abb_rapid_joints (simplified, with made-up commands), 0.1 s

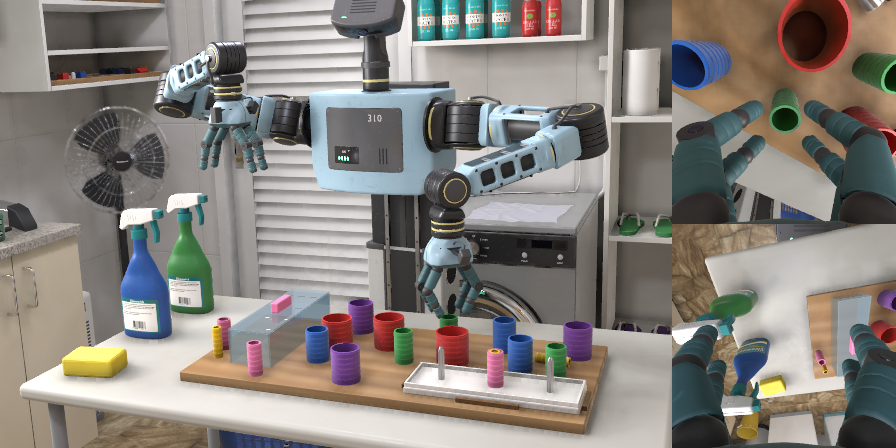R joints 114 52 -85 118 115 -104 -21, 373 -171 1168, 0 0 -100, 0 100 0, 112, tips 19 -66 131, 19 66 131, -19 66 131, -19 -66 131. L joints 100 79 -115 119 -96 76 -5, 392 333 927, 0 0 -100, 71 -71 0, 34, tips 19 25 131, 19 -26 131, -19 -26 131, -19 26 131. Torso joints 736. Base. Camera 1774 978 1414, -82 -53 -21, -53 85 -4
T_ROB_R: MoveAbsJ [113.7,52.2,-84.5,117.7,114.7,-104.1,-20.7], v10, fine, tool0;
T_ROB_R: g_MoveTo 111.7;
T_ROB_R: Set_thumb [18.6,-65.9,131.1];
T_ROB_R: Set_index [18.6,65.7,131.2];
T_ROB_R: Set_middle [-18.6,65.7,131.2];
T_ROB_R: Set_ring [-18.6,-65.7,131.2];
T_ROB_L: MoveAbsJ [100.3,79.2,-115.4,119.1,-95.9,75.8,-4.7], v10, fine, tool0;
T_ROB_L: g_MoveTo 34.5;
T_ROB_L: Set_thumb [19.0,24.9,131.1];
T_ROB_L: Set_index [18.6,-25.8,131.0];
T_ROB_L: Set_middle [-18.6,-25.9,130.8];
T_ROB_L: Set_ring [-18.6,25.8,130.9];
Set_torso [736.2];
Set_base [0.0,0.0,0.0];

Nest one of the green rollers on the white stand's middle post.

T_ROB_R: MoveAbsJ [113.8,52.2,-84.5,117.6,114.8,-104.1,-20.8], v10, fine, tool0;
T_ROB_L: MoveAbsJ [99.0,77.6,-117.7,117.9,-97.4,72.5,-4.0], v100, fine, tool0;
T_ROB_L: g_MoveTo 25.4;
T_ROB_L: Set_thumb [19.0,20.7,131.1];
T_ROB_L: Set_index [18.6,-21.4,131.0];
T_ROB_L: Set_middle [-18.6,-22.4,130.8];
T_ROB_L: Set_ring [-18.6,21.4,130.9];
